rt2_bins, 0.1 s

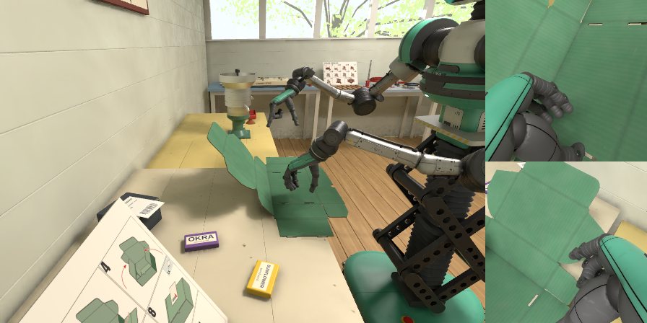R 550 -165 187, -6 38 -92, 97 25 4, 71, tips 16 -12 123, 15 104 124, 6 44 74, -10 40 66, -22 39 60. L 511 86 49, -8 1 -100, -77 64 7, 40, tips 15 -19 124, 21 -74 126, 4 -76 125, -12 -75 122, -27 -78 109. Base. Camera 703 855 470, 0 -92 -40, -100 1 -1

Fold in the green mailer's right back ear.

0 130 122 119 129 132 124 64 128 128 128 128 128 128 128 128 128 128 128 128 128 128 128 129 125 127 130 127 124 206 129 118 126 127 134 127 128 131 127 128 128 128 128 128 128 128 128 128
